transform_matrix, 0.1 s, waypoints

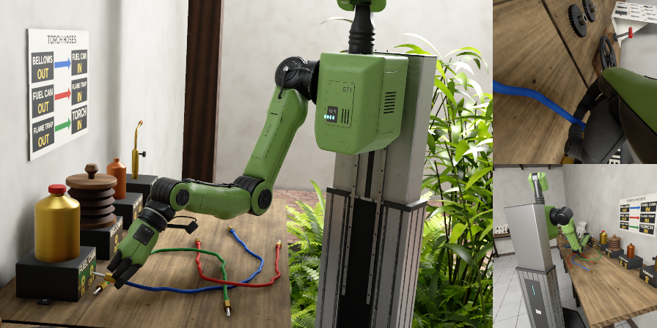R 659 -176 32, 29 -43 -85, 80 59 -3, 0, tips 17 37 106, 18 57 108, 7 45 63, -10 43 55. Base. Camera 1416 780 558, -75 -62 -21, -65 76 6
matrix: -0.521 0.804 0.288 0.659 0.677 0.594 -0.433 -0.176 -0.520 -0.031 -0.854 0.032; gripper: 0.000; thumb: 0.017 0.037 0.106; index: 0.018 0.057 0.108; middle: 0.007 0.045 0.063; ring: -0.010 0.043 0.055
base: 0.000 0.000 0.000

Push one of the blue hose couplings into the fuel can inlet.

matrix: -0.540 0.788 0.297 0.664 0.651 0.614 -0.446 -0.178 -0.533 -0.048 -0.845 0.029; thumb: 0.019 0.049 0.098; index: 0.021 0.044 0.100; middle: 0.007 0.044 0.064; ring: -0.010 0.042 0.056
